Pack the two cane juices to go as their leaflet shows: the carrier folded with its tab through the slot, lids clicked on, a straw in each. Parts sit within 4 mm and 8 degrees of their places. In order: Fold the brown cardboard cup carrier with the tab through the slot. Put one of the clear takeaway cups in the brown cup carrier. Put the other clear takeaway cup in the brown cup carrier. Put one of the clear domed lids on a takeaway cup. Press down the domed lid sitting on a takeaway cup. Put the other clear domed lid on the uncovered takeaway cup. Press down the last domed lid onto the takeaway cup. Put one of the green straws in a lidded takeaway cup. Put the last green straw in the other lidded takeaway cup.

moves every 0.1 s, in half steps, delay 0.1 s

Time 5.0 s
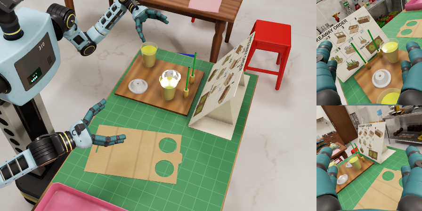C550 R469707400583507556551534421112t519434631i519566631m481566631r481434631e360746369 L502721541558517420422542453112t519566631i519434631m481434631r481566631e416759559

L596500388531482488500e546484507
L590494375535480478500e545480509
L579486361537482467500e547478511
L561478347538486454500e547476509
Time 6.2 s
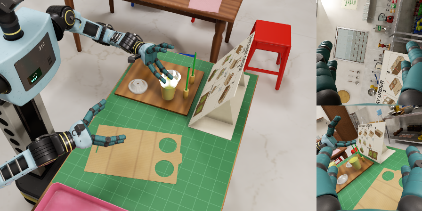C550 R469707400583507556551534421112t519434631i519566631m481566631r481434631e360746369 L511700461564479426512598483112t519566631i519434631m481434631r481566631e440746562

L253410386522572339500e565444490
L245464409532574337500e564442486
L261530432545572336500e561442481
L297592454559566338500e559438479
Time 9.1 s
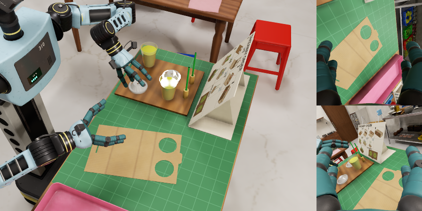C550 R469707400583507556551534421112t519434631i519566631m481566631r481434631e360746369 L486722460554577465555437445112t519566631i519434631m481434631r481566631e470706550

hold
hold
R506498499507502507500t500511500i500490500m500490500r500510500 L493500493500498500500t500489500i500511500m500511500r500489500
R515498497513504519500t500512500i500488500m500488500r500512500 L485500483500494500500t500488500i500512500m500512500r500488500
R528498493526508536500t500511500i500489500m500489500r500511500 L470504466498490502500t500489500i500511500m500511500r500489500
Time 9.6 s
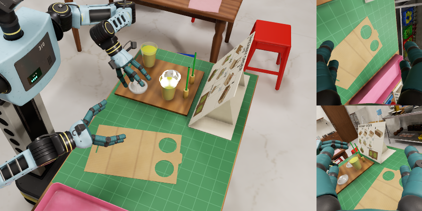C550 R469707400583508556550537421104t519440632i519561632m481561632r481439632e360746369 L486722460554577466555437445104t519560632i519439632m481439632r481561632e470706549

R539498489537512550500t500511499i500490499m500490499r500510499 L455508450497488504500t500489499i500511499m500510499r500489499
R547500487547518560500t500511498i500489499m500489499r500511499 L439518439495486505500t500489500i500511500m500511500r500489500
R550502485552524565500t500511492i500489495m500489495r500511495 L428526433495484505500t500489500i500511500m500511500r500489500e514488401
R551504488552528567500t500515484i500488488m500488488r500512488 L420542431495482507500t500488500i500512500m500512500r500488500e509466402
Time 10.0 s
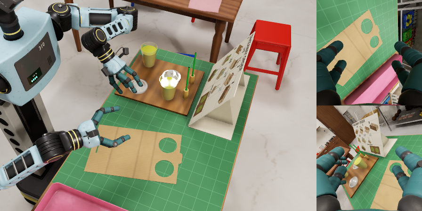C550 R475707398583518554534560428080t519453631i519549631m481549631r481451631e366740364 L480723453555577468559437449080t519547631i519451631m481451631r481549631e473706539

R549506487552532567500t500515484i500483483m500483483r500517483 L411556433497482505500t500488500i500511500m500511500r500489500e505450401
R549510489552534567500t500512488i500486485m500486485r500514485 L406576441496482507500t500488500i500511500m500511500r500489500e497454400
R547514489552540565500t500505495i500490489m500490489r500510489 L398596447497484505500t500488500i500512500m500512500r500488500e490470396
R547520491551544563500t500502497i500496495m500496495r500504495 L394620461495484507500t500488500i500512500m500512500r500488500e480494396
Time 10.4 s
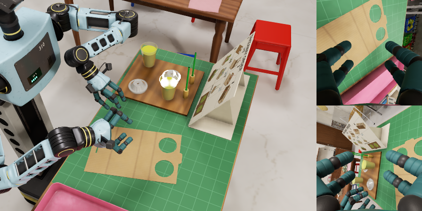C550 R485709395580536547490586451041t519472613i519529615m481529615r481471615e377734362 L464734440556578473567438459049t519531631i519466631m481465631r481534631e474700522

R547522491549546563500t500501498i500498497m500498497r500502497e565474513 L393636475495484505500t500489500i500512500m500512500r500488500e474508397
R544528492547550560500t500502499i500497499m500497499r500503499e564480519 L400640492495484505500t500495500i500511500m500511500r500489500e471532409
R544534492548554558500t500507497i500490496m500490496r500510496 L412630503497486505500t500497500i500506500m500506500r500494500e470540425
R544538492546558556500t500500499i500500499m500500499r500500499 L437596508t500497499i500504499m500504499r500496499e474528446
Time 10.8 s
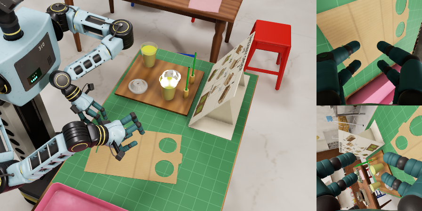C550 R492714393576552540450585484035t519475610i519525611m481525611r481475611e388730364 L447756436557579476571438467024t519520631i519479631m481479631r481521631e470700504

R544544494544560554500t500498500 L462560509497496504500t500491497i500512496m500512496r500488496e484510468
R542550494543564551500 L480528508t500499500i500501500m500502500r500498500e493500486
R542556494539566551500 Lt500502501r500501501e500494498
R540562496537570548500
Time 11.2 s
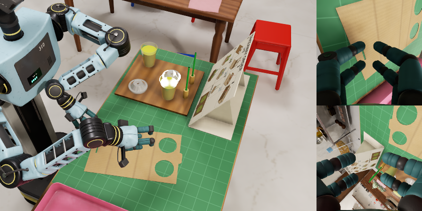C550 R500722391569565531428564525035t519474610i519525610m481525610r481475610e397728368 L441766436557579477573439470014t519515630i519485630m481485630r481515630e466704496

R540568496536572544500
R537576497535574542500
R535582499533576539500
R533590500529578536500
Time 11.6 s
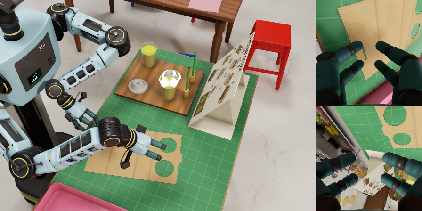C550 R506734390561577520433536565035t519474610i519525610m481525610r481475610e404727373 L441767437556579477574439470019t519518631i519482631m481483631r481518631e466703496

R530596502528582534500
R528604503524584531500
R524610505523584527500
R517616505520582524500
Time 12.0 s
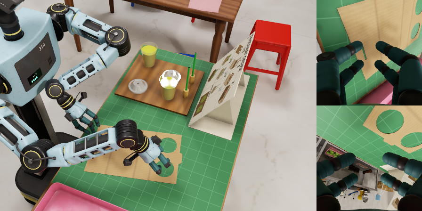C550 R512750389550586508465512593035t519474610i519525610m481525610r481475610e411727381 L441767437556580477574439470019t519518631i519482631m481483631r481518631e466703496

R513614507516578522500e527500548
R507596507511564516500
R503570505506548511500
R499540504503528505500
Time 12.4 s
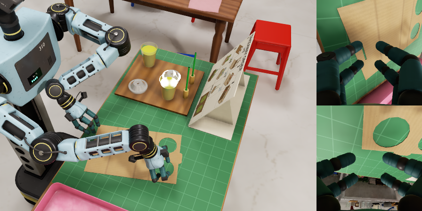C550 R514768389540591497506501600035t519474610i519525610m481525610r481475610e415728389 L441767437556580477574439470019t519518631i519482631m481483631r481518631e466703496

hold
hold
hold
hold
hold
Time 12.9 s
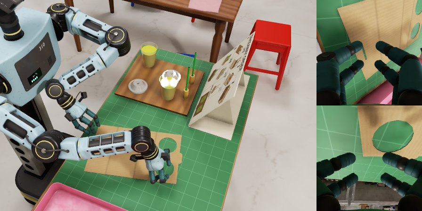C550 R514772390539592494514500599035t519474610i519525610m481525610r481475610e416728391 L441767437556580477574439470019t519518631i519482631m481483631r481518631e466703496

hold
R497496504
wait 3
R498516502 L500508500t500495500i500505500m500505500r500494500
R498534502 L500516502
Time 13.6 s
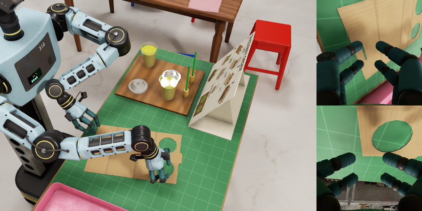C550 R514771390539592494514500599035t519474610i519525610m481525610r481475610e416728391 L441767437556580477574439470019t519518631i519482631m481483631r481518631e466703496

R496554501500502502500 L500520502502500500500i500505500
R498562502 L498520502t500493498i500511496m500511496r500489496
R496554501 Lt500499500i500501500m500501500r500498500
R496540501 Li500499500r500502500
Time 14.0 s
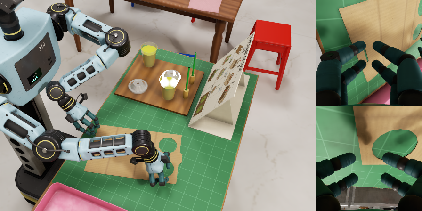C550 R514779390538592494515500599035t519474610i519525610m481525610r481475610e416729392 L441769437556580477574440469007t519512631i519488631m481489631r481510631e466704496

R485522501500502500500e491506492
R473510501502506502500e484510478
R453504499503512505500e469518461 L500500502
R437504498503516507500i500501501e460526457
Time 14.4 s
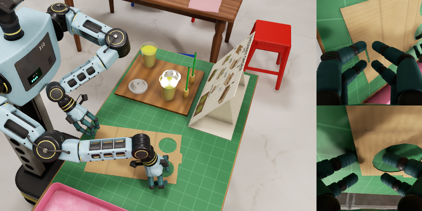C550 R513784390538592494516500599035t519475610i519525610m481525610r481475610e415731392 L441770437556580478574440469008t519512631i519488631m481488631r481512631e466705496

R427504498502520509500t500499501
R423504497502520509500
R423504497502522511500
R425504497502520511500
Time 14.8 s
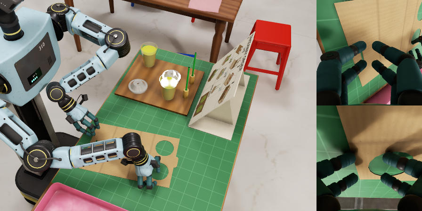C550 R502784389534594491526500597035t519474610i519526610m481525610r481475610e407736385 L441770437556580478574440469008t519512631i519488631m481488631r481512631e466705496

R433504497502518509500i500501501
R448500496503514507500
R473492493503510507500
R496482487504506511500t500499501
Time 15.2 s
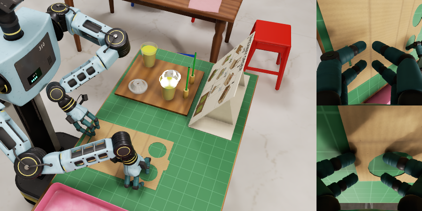C550 R491784389528595489536500593035t519474610i519526610m481525610r481475610e401739380 L441770437556580478574440469008t519512631i519488631m481488631r481512631e466705496

R511474486509502524500
R515474487515500538500t500500499
R510478492516500542500t500501499i500499499
R505484497515500538500
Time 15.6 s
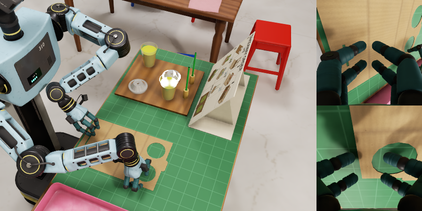C550 R491782386517598493538500592037t519474611i519527611m481525610r481475610e406735382 L441770437556580478574440469008t519512631i519488631m481488631r481512631e466705496

R500488500509500524500
hold
hold
hold
